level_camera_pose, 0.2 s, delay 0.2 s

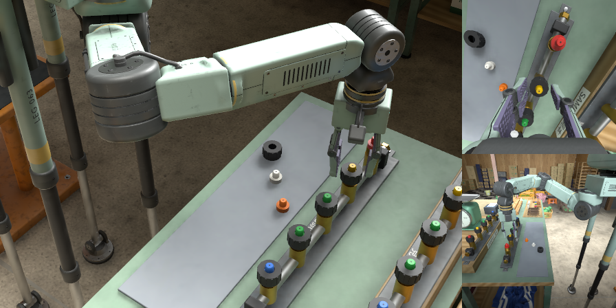R 202 809 826, 0 100 0, 97 0 -25, 44. Camera 916, 0 69 72, 100 0 0
R550702456500600500597500475044

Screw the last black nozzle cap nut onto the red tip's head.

R543697464500600500594500534044
